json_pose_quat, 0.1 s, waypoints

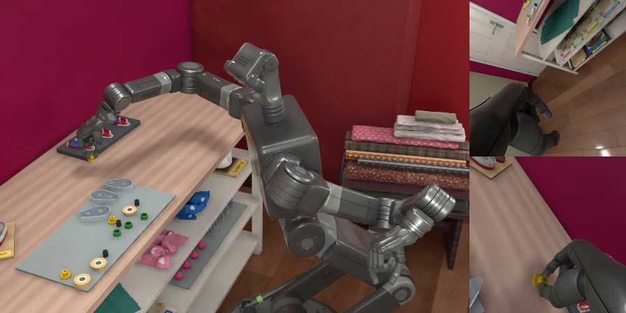R 597 -313 900, 0 1 -100, 100 -6 0, 2, tips 15 35 124, 16 59 126, 7 44 66, -10 41 59, -21 41 54. L -121 463 921, 11 40 -91, -97 26 0, 12, tips 15 -27 124, 16 -65 126, 7 -44 74, -10 -40 66, -21 -39 59. Base. Camera 401 1533 1941, -13 -85 -51, -99 16 -1
{"right": {"position": [0.597, -0.313, 0.900], "rotation": [0.003, -0.727, -0.687, -0.002], "gripper": 0.002, "thumb": [0.015, 0.035, 0.124], "index": [0.016, 0.059, 0.126], "middle": [0.007, 0.044, 0.066], "ring": [-0.010, 0.041, 0.059], "little": [-0.021, 0.041, 0.054]}, "left": {"position": [-0.121, 0.463, 0.921], "rotation": [0.166, -0.596, 0.775, 0.127], "gripper": 0.012, "thumb": [0.015, -0.027, 0.124], "index": [0.016, -0.065, 0.126], "middle": [0.007, -0.044, 0.074], "ring": [-0.010, -0.040, 0.066], "little": [-0.021, -0.039, 0.059]}, "base": [0.000, 0.000, 0.000]}

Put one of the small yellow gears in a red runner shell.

{"right": {"position": [0.611, -0.372, 0.899], "rotation": [0.002, -0.729, -0.685, -0.002], "gripper": 0.000, "thumb": [0.016, 0.041, 0.122], "index": [0.017, 0.053, 0.124], "middle": [0.007, 0.044, 0.067], "ring": [-0.010, 0.041, 0.060], "little": [-0.021, 0.040, 0.054]}, "left": {"position": [-0.121, 0.464, 0.921], "gripper": 0.011, "thumb": [0.015, -0.028, 0.124], "middle": [0.007, -0.044, 0.073]}, "base": [0.000, 0.000, 0.001]}
